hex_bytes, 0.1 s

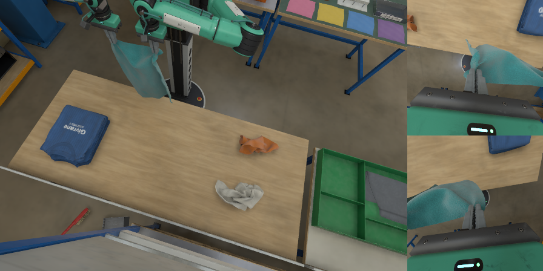R -342 716 728, 0 100 1, -96 0 28, 4. L -156 711 679, 0 100 -1, -96 0 28, 3. Base. Camera 2123, 7 93 37, 100 -8 0

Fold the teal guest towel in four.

7C4800874800800800F397CA7FB875800800800FFF800800800
